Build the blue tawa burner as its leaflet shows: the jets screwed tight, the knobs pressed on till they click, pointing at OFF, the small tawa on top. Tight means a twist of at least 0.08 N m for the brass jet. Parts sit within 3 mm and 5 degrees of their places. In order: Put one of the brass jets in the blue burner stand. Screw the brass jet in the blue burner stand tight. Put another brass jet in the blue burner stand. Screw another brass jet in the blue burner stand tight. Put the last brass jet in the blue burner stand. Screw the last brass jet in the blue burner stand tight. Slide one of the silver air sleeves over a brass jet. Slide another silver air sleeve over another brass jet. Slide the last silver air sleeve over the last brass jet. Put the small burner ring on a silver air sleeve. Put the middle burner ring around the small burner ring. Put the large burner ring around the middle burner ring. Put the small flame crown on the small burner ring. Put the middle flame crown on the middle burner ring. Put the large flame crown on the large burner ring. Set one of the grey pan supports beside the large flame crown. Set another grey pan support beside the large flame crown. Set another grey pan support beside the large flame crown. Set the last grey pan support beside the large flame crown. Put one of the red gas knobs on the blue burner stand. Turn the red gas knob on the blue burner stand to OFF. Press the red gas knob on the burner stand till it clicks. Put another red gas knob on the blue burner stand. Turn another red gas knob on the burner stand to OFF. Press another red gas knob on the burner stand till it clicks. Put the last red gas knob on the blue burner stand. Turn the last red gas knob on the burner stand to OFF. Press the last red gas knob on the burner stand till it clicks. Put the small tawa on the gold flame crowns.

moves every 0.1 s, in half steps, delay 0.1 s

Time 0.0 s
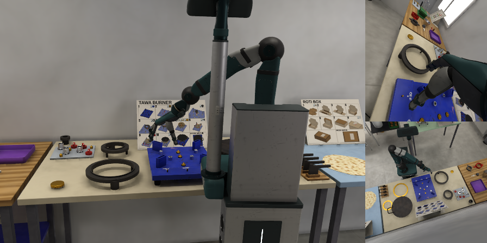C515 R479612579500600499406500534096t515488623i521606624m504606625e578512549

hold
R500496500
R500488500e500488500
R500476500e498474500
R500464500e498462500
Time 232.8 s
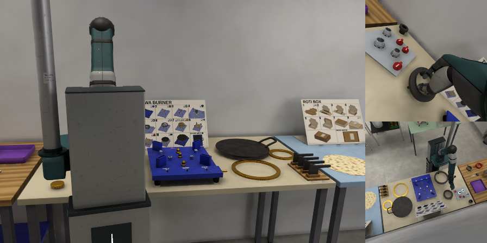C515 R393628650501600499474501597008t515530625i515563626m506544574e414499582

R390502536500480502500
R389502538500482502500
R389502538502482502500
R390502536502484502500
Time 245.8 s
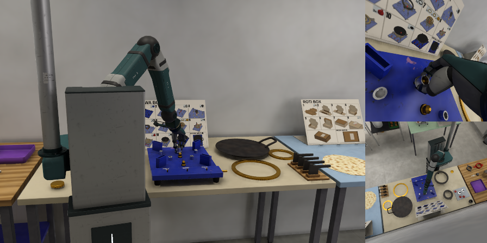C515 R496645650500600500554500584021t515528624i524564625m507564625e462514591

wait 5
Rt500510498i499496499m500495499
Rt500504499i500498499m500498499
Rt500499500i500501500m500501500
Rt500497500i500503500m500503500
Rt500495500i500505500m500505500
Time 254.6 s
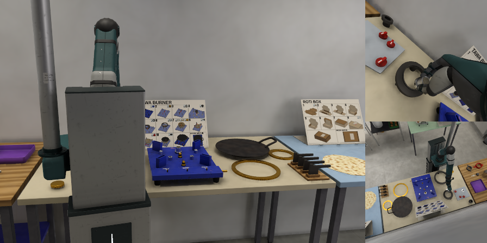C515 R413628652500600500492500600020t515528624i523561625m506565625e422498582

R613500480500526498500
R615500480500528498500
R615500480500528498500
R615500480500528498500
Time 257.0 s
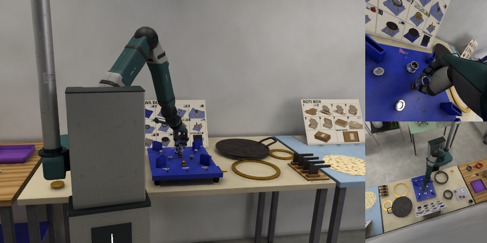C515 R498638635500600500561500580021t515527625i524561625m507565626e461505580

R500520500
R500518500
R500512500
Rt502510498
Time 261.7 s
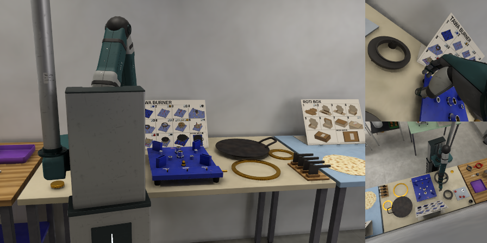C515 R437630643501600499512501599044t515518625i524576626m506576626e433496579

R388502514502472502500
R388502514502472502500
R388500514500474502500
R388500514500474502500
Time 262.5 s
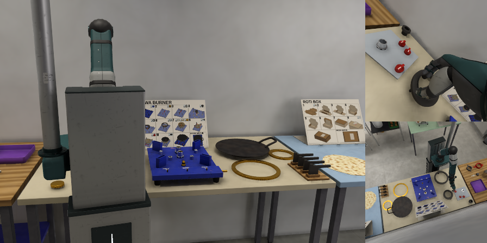C515 R392630649501600500473501596044t515518625i524576626m506576626e414499583

R388500512502478502500
R390500512502480502500
R390502512500480502500
R390504512500482500500
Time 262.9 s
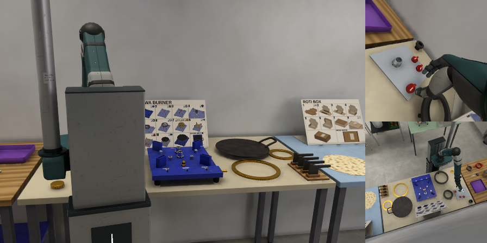C515 R370630652501600500458500591044t515518625i524576626m506576626e405503585

R402518510500484500500
R421540506500488502500
R445554504502492502500
R474556501
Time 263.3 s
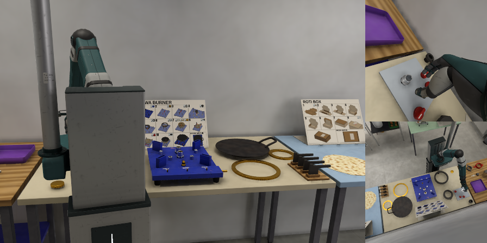C515 R350634655501600499448501585044t515518625i524576626m506576626e395510588

R494540499
R500518498
hold
R500500500500500500500
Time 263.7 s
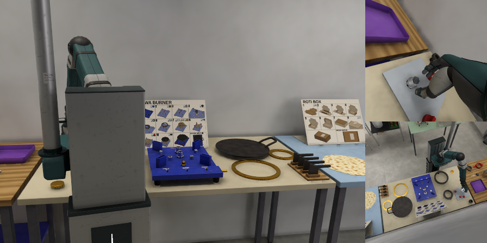C515 R347643655500600500446500584044t515518625i524576626m506576626e391516592

hold
hold
R488524501500498500500
R478548502
R482550502500498500500
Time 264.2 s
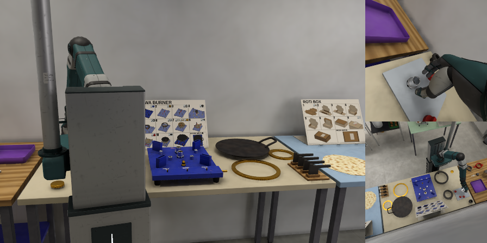C515 R346645655500600500446500584044t515518625i524576626m506576626e390518593

R492536501
R500518498
hold
hold
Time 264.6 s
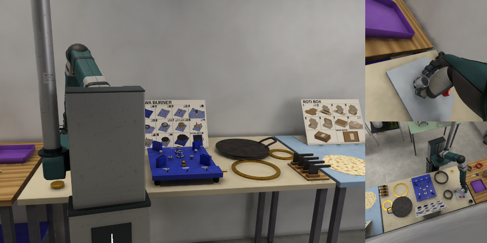C515 R343653656500600500445500583044t515518625i524576626m506576626e387524596

R500500500
Rt500506500i500494500m500495500
hold
Rt500506500i500494500m501495500
Rt500506500i500494500m501494500
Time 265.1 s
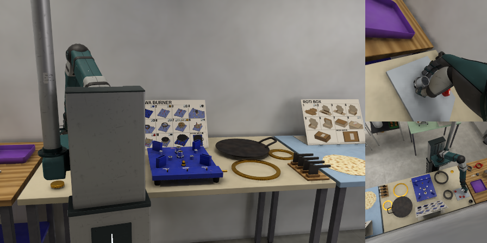C515 R343653656500600500445500583036t515521625i524572626m506573626e387524596

Rt500506500i500494500m500495500
Rt500506500i500494500m500494500
Rt500506500i500494500m500494500
Rt500503499i500498499m500499499
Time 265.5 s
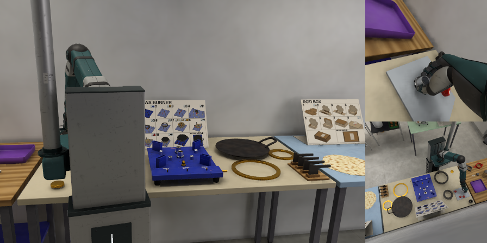C515 R343653656500600500445500583023t515527625i524565626m507567626e387524596

Rt501508497i499497498m500497498
Rt501513496i499495498m499495497
Rt501515495i499494498m499493497
Rt501514496
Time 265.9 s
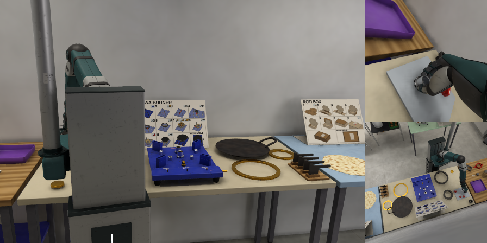C515 R343653656500600500445500583021t515529624i524564625m506566625e387524596

Ri499493498
R500500500
hold
R500492500
R500454500
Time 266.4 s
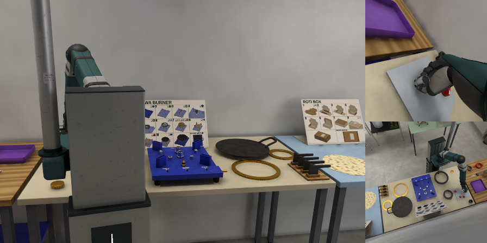C515 R343653656500600500445500583021t515529624i524564625m506566625e387524596

R500412500
R504392498
R513394495
R539412490498506500500
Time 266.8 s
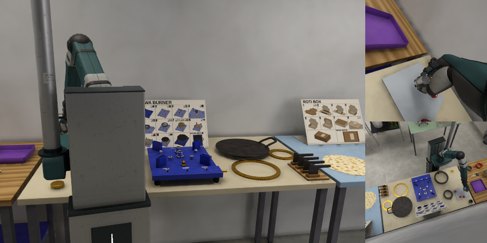C515 R344632655500600500445500584021t515529624i524564625m506566625e393510587

R568434481498510500500
R589462475500512500500
R599486472500514500500
R606500471498518500500
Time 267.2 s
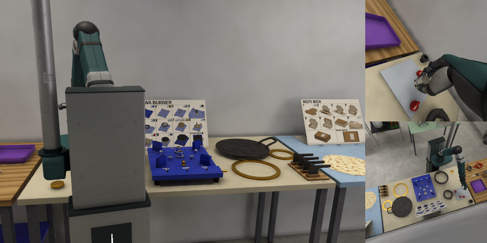C515 R359623651500600501452499587021t515529624i524564625m506566625e401502581

R608502471498518498500
R610500471498520498500
R610500471500522500500
R612500472500522500500
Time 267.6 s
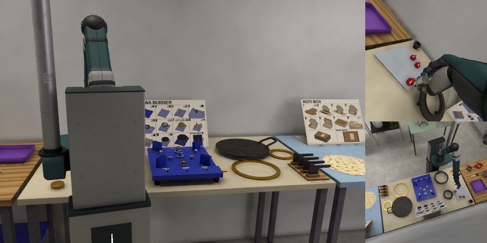C515 R384623643499600500467500594021t515529624i524564625m506566625e413495574

R612502472498522498500
R611502474498524498500
R611500476500526498500
R614500484500528498500t500513497m501494498
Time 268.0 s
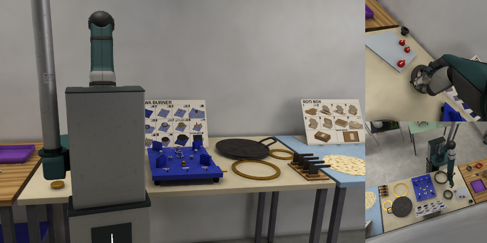C515 R406623637500600500484500599021t515529624i524564625m506566625e421492570

R617500494500532500500
R617502500500532500500
R616500502500532498500
R619500497498532498500
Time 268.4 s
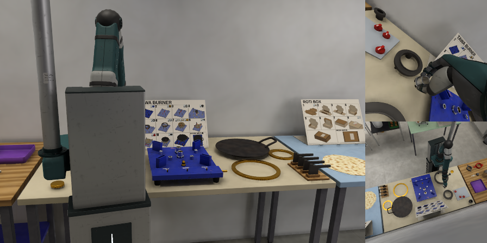C515 R429623636499600500507500600021t515529624i524564625m507566625e429491568

R620500491498532498500
R619500482500532498500
R617500476500532498500
R616500470500532498500
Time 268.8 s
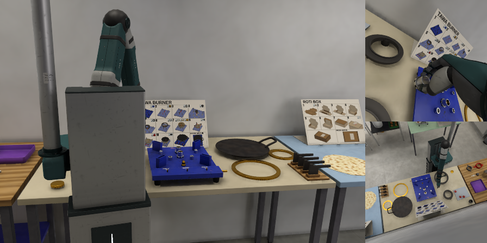C515 R452623633499600500530501595021t515529624i524564625m507566625e436491567

R614500464500532498500
R611500458500532498500
R608500451500530498500
R605500443498532498500
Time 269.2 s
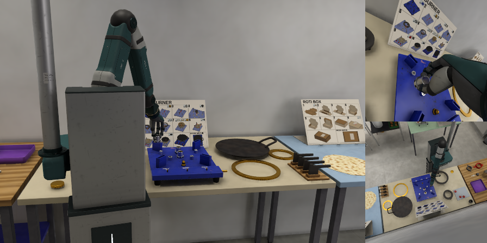C515 R474623624499600500551500586021t515529624i524564625m507566625e443491564

R603500439498532498500
R603502439500532498500
R599508442500530498500
R585532457498524498500
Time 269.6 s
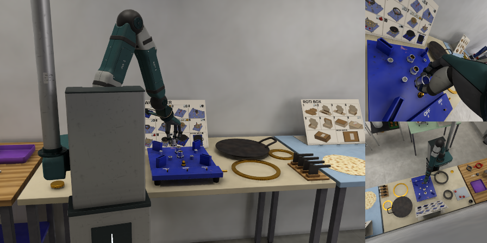C515 R494623612499600500569500572021t515529624i524564625m507566625e450492561

R567556471498516498500
R542562484
R519554492500504498500
R507530495t502513496
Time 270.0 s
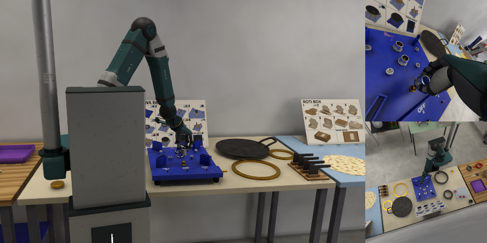C515 R503635609500600500575500567021t515529624i524564625m507566625e462499568

R502510498
hold
hold
R500508498
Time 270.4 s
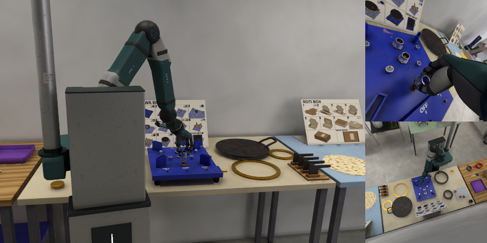C515 R503636609500600500575500566021t515529624i524564625m507566625e463500569

R498516496
R498520498
R498520498
R500518500
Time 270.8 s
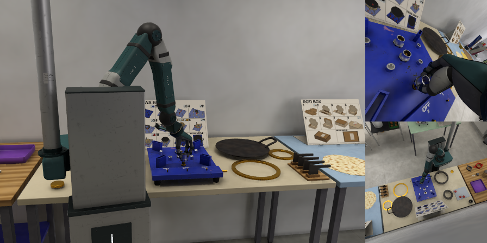C515 R503639608500600500575500566021t515529624i524564625m507566625e465502570

R500518500
R500510500
hold
hold
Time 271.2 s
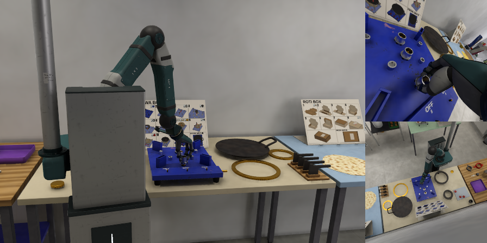C515 R503642608500600500575500566021t515529624i524564625m507566625e468504572

R498502500
R498504500
R498506498
R498508498
R500508500
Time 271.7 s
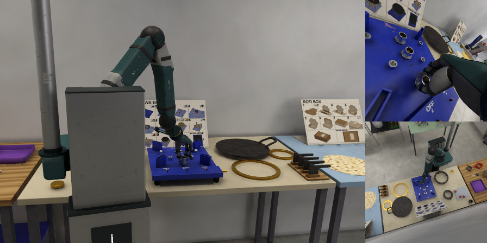C515 R502643608500600500575500566021t515529624i524564625m507566625e468505573

R500508500
R500510500
R500510500
R500508502
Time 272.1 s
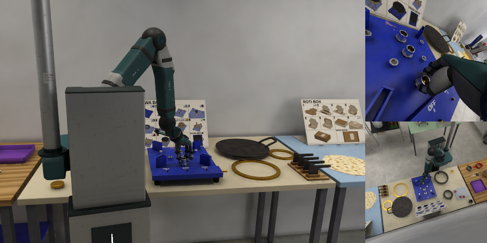C515 R502645608500600500575500566021t515529624i524564625m507566625e470507574

R500500500
R500498502
hold
hold
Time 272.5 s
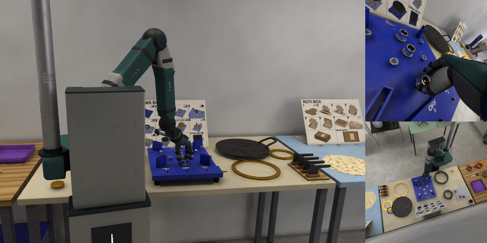C515 R502646608500600500575500566021t515528624i524563625m507566625e470507574

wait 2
Rt502510498i499495499m499495499
Rt501504500i500498500m500498500
Rt500499500i500501500m500501500
Rt500497500i500503500m501503500
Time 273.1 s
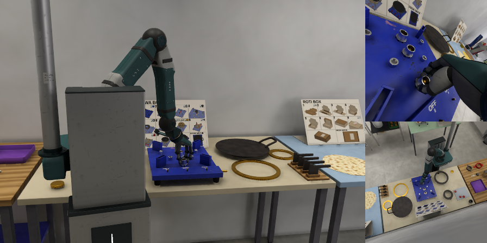C515 R502645608500600500575500566022t515527625i524563625m506566625e470507574

Rt500496500i500506500m500505500
Rt501490500i500512500m500511500
Rt501492500i500510500m500508500
Rm500504500
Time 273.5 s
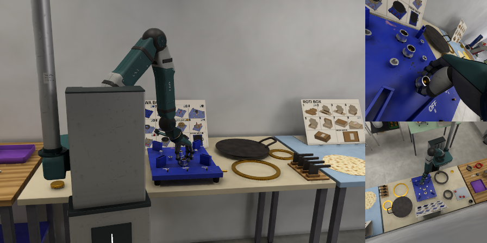C515 R502646608500600500575500566038t515520625i524572625m507574625e470507574

hold
hold
R498492500
R496454502
R489418505500496500500
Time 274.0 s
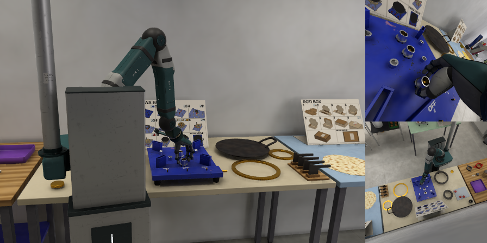C515 R502644608500600500575500566044t515517625i524576625m507576625e469506574

R460422520498488500500
R428448539498478502500
R410476551500472502500
R404492554500470500500
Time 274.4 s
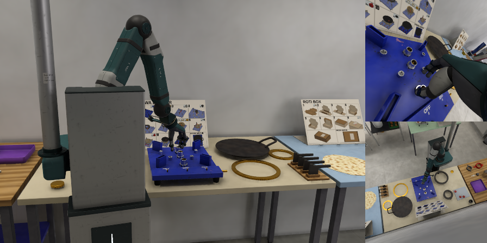C515 R489629615500600500565500576044t515517625i524576625m507576625e453494567

R400500556500468500500
R397502559500468502500
R395502557500468502500
R394502553502468502500
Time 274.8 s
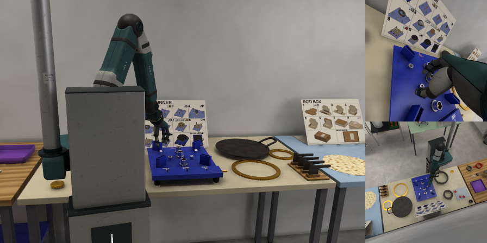C515 R472629625500600499548501588044t515517625i524576625m507576625e447494570

R392502553502468502500
R394502555502468502500
R393500557500470502500
R391500557500470502500
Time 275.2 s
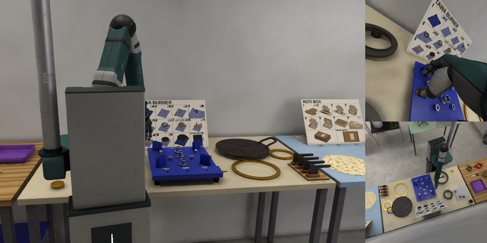C515 R449629637501600499524501597044t515517625i524576625m507576625e437495576

R392502555502470502500
R392502555502472502500
R394502555500474502500
R394502553500474502500
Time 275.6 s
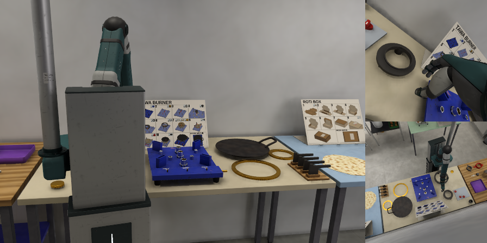C515 R430629647501600499505501600044t515517625i524576625m507576625e431497580

R394502553502476502500
R394502553502478502500
R394502553500478502500
R394500553500480500500
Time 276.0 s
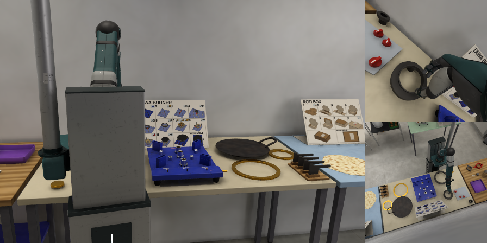C515 R406629660500600499486501599044t515517625i524576625m507576625e420501587

R394502551502480502500
R394502551502482502500
R396502551500484502500
R398502551500484500500
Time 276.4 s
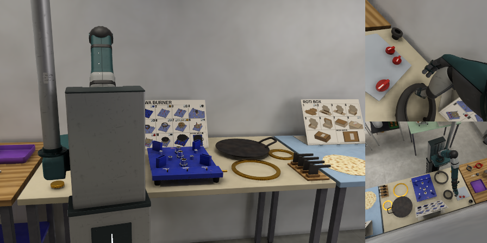C515 R388629670500600499474501597044t515517625i524576625m507576625e413506591

R398502551502484500500
R398500551502486502500
R398500549502488502500
R398502549502488500500
